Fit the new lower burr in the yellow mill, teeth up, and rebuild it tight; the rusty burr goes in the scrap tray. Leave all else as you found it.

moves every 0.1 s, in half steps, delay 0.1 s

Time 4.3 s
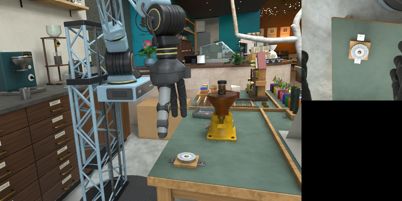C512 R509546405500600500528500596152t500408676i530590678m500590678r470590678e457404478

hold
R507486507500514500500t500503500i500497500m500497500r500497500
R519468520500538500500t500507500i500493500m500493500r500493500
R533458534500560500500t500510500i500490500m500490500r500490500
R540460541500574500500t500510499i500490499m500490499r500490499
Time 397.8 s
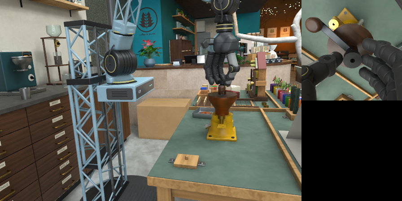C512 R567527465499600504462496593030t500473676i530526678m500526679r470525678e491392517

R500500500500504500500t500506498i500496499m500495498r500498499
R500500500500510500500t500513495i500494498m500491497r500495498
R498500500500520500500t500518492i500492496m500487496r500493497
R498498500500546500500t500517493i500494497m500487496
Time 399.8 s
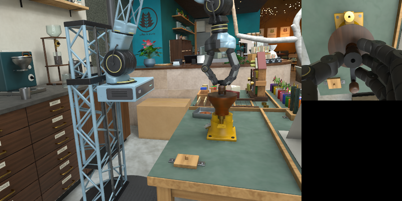C512 R566528466504600498588495452028t500475676i530517676m500527679r470518677e493390528

R502500502500584500500
R502500500500582500500
R502500500500582500500t500509497r500501500
R502498500500584502500t500508497i500501500m500489497
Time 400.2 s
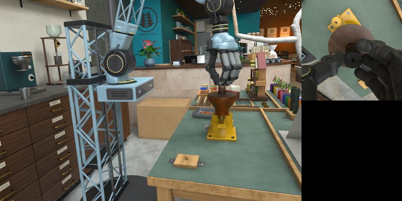C512 R566528466502600496537496407027t500476676i530516677m500527679r470517677e496390531

R504498499500586502500
R502500500500586500500
R502500500500586498500t500509497m500488497
R502500498500586500500t500511496i500499499m500488496r500499499
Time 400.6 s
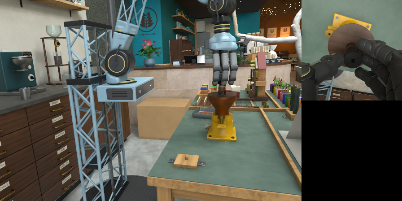C512 R567528466499600496483496402028t500475676i530517677m500527679r470518677e498391533

R502500498500586500500t500512496m500487496
R500498498500586500500i500498499r500498499
R500498498500588500500t500514495i500498500m500486496
R500500498500588500500t500515495r500498500
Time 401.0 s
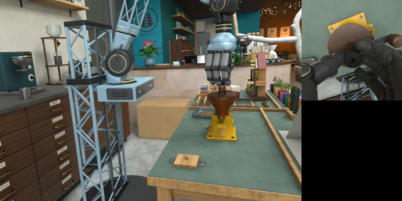C512 R567528466497600497422496438027t500476676i530516676m500526679r470516676e504393537

R500498498500586500500e527510520
R500498498500586500500t500513495
R498500498500586500500t500512496i500501500m500488496r500501500
R498498498500570500500t500510497m500488497r500502501
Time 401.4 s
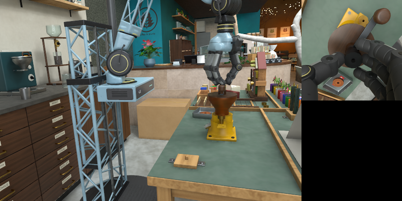C512 R567528466496600499401496489027t500476676i530515676m500527679r470515676e508394540

R498498498500536500500t500508498i500502501m500489497r500503501
R498500500500510500500i500502501
hold
Rt500507497i500502500m500490497
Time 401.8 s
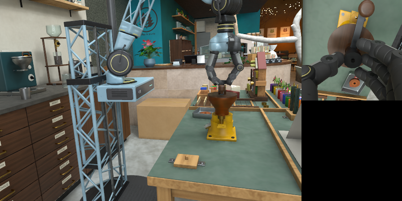C512 R567528465496600500401496513028t500475676i530517677m500527679r470517677e511395542

Rt500504499i500501500m500494499
Rt500501500i500499500m500499500
R498500500500498500500t500499500i500499500m500501500
R498500500500496500500i500501500r500501500
R500500500500486500500t500499500m500501500r500502500
R500500500500470500500i500502500m500502500r500502500
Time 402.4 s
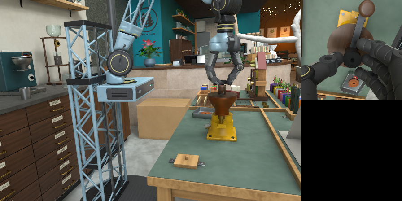C512 R567528465496600500400496508031t500473676i530518677m500528679r470518677e510395541

R500500500500452500500t500496500i500505500m500505500r500505500
R498500502500432500500t500492499i500511501m500507499r500510501
R498500502500420500500t500490499i500513501m500507499r500513501
R498498502500416500500t500494499i500511501m500503499
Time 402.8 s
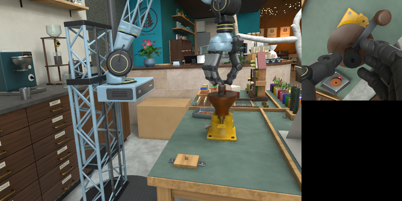C512 R567528466496600499405496470041t500469676i530525677m500533679r470525677e508394540

R500500500500416500500t500497500
R500500500500416500500m500498499
R498500500500416500500m500499500
R498498500500416500500m500499500
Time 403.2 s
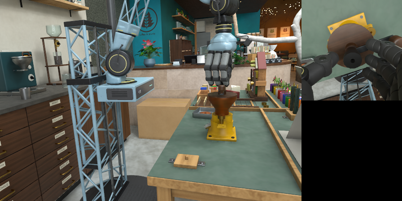C512 R567528466498600496447496415047t500464676i530533678m500534678r470533678e502392536

R498500500500416500500r500501500
R498500500500416500500
R498500500500416500500
R498500500500416500500
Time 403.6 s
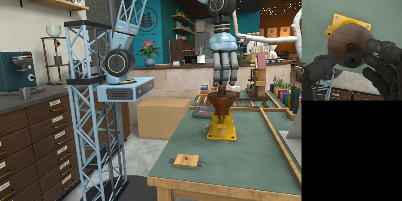C512 R567528466500600496499496400046t500464676i530533678m500534678r470533678e499391534

R498500500500416500500
R498498498500416500500
R498498498500418500500
R500500498500420500500
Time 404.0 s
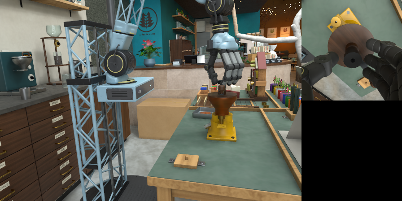C512 R566528466503600496564495423046t500464676i530533678m500534678r470533678e494390530

R500500500500420500500
R500500500500420500500
R500500498500420500500
R500500498500420500500
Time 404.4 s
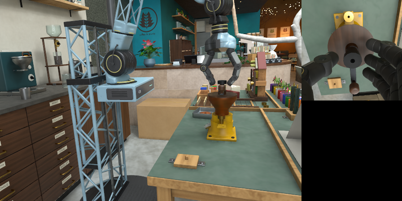C512 R566528466504600498596495472046t500464676i530533678m500534678r470533678e493390528

R500500498500420500500
R500500498500418500500
R500500498500416502500
R500500500500416502500
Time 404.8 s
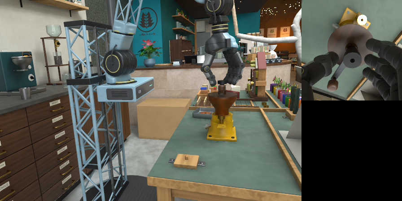C512 R566528465504600501595496532046t500464676i530533678m500534678r470533678e492390525

R502500500500416500500
R500500498500414500500
R500500498500414500500
R502500500500416500500
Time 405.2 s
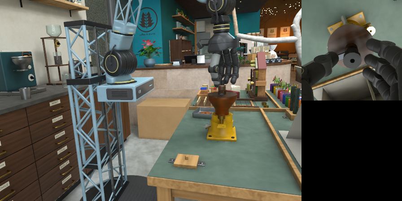C512 R566528465503600503564496577046t500464676i530533678m500534678r470533678e491391522

R502500500500416500500
R502500500500416500500
R500500500500416500500
R500500500500416500500
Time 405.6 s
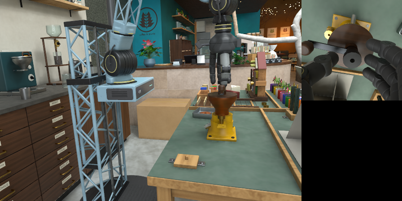C512 R567528465500600504499496600046t500464676i530533678m500534678r470533678e491391519

R500500500500422500500
R502500500500450500500
hold
R500500500500498500500
